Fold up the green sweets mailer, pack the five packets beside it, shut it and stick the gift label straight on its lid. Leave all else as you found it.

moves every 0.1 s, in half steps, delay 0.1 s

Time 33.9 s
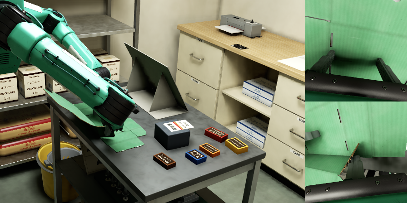C525 R464723641477591535549542424000e479639537 L451732690500600500555500417100e386630739

R481502561
R460508547
R444514532
R439514519
R447510514
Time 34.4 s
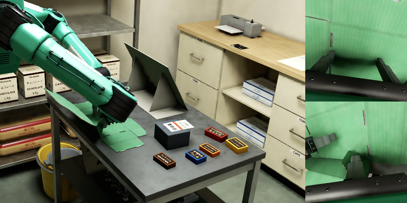C525 R457724655477591535549542424000e479644549 L451732690500600500555500417100e386630739

R469504508
hold
hold
hold
hold
hold
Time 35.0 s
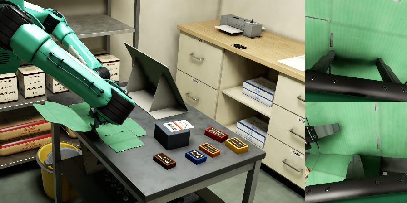C525 R450725657477591535549542424000e478647552 L451732690500600500555500417100e386630739

R500500500
hold
R500500500
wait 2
R512464498
R525430499500502500500
R544424502494516502500e523458493
R554444507488532507500
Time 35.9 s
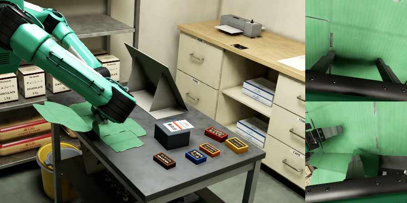C525 R453718657478591536549542424000e480643550 L451732690500600500555500417100e386630739

R570464514478552511500
R581480520473566513500
R584486528471574513500
R581490531471576513500
R575496544473576508500e508494572
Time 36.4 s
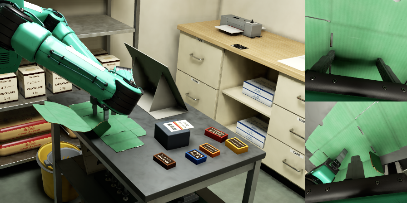C525 R471709660484595527503528404000e483639555 L451732690500600500555500417100e386630739

R571502556473576502500
R566506571473576497500
R561510579474576495500
R558512583474576493500
R551510577476572492500
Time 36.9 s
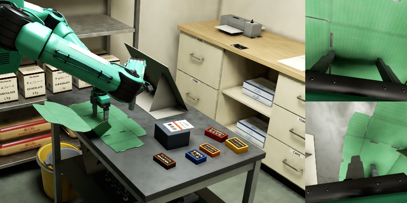C525 R490710675495599511439506421000e483638579 L451732690500600500555500417100e386630739

R532506550483546496500
R512502519495518498500
hold
hold
R499532509
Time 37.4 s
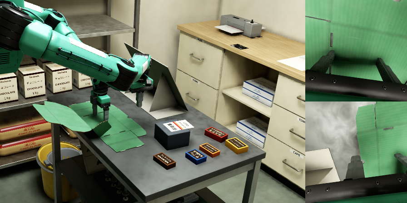C525 R497711686500600500416500446000e479637597 L451732690500600500555500417100e386630739

R497564520
R493580526
R495574526
R496558517499500498500
R497544510
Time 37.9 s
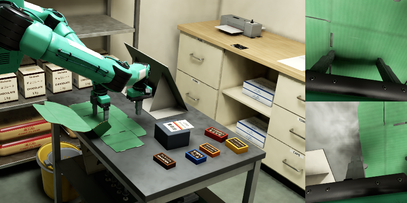C525 R496725690500600500416500445000e472642605 L451732690500600500555500417100e386630739

R500530504
R500524500
R499514498
hold
hold
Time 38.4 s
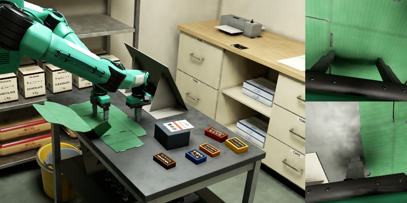C525 R496733692500600500416500446000e468645610 L451732690500600500555500417100e386630739

R500506500
R500510500
hold
hold
R489506494
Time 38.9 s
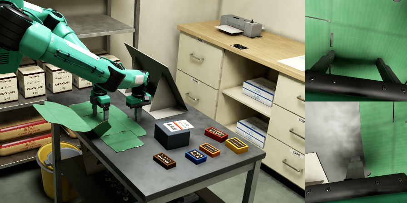C525 R496733692500600500416500446000e467645610 L451732690500600500555500417100e386630739

R480502486
R480500486
hold
hold
hold
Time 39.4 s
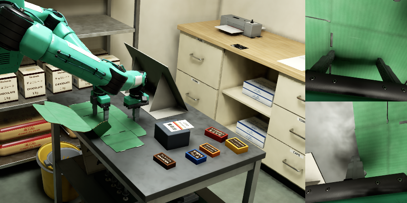C525 R493733690501600500416501445000e469646606 L451732690500600500555500417100e386630739

R495498498
R495494498
R494488496
R492484495
R491478493
R488472492
